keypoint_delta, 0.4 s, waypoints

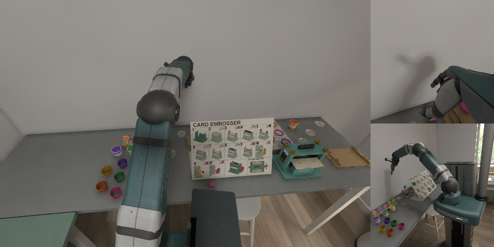R -14 451 838, -32 92 24, 60 0 80, 34, tips 15 13 124, 15 81 125, 6 44 75. Base. Head -84 40. Camera 1643, 0 64 77, 100 0 0

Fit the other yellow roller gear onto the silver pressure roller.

R502500500497500496502500503t500500500i500500500m500500500 B538501523
